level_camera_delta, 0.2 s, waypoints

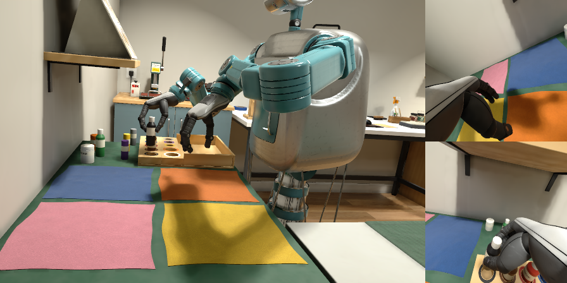R -182 212 1037, -6 87 -49, -99 0 12, 23, tips 16 27 124, 21 65 125, 4 65 125. L -20 201 820, 0 100 0, 67 0 74, 60, tips 15 -10 124, 21 -85 125, 4 -84 125. Base. Camera 1131, 2 22 97, 100 -9 0

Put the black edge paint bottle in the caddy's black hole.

R504517500500500500486t501512497i500494498m500494498 L500500500500501500501t500500500i500501500m500500500 B500500500
